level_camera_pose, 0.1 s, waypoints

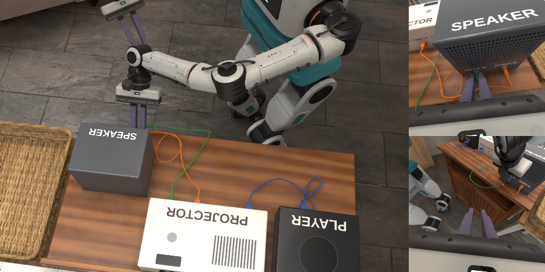R -218 1155 896, 36 69 -62, -86 0 -51, 23. L -216 1208 590, -9 77 -63, -99 0 14, 11. Base. Camera 1258, -1 90 44, 100 1 0
R445789474536569438414500449023 L446802398491577437401500514011 B500500500

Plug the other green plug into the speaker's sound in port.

R445789474536570438414500449023 L446802394491575435401500514000
